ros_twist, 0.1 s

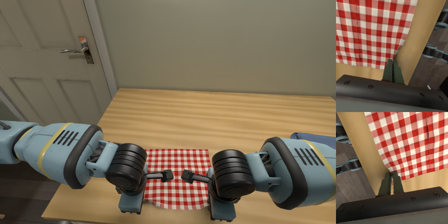R 384 -108 795, 6 0 -100, 100 -1 6, 8. L 383 107 793, 5 1 -100, -100 0 -5, 2. Base. Head 5 40. Camera 208 7 1292, 76 6 -65, 8 -100 0

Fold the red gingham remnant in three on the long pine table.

right_twist: {linear: {x: 0.000, y: 0.001, z: 0.014}, angular: {x: 0.00, y: 0.00, z: 0.00}}
right_gripper: {position: 0.008}
left_twist: {linear: {x: 0.001, y: 0.000, z: 0.010}, angular: {x: 0.00, y: 0.00, z: 0.00}}
left_gripper: {position: 0.001}
cmd_vel: {linear: {x: 0.000, y: 0.000}, angular: {z: 0.00}}
head: {pan: 0.00, tilt: 0.00}
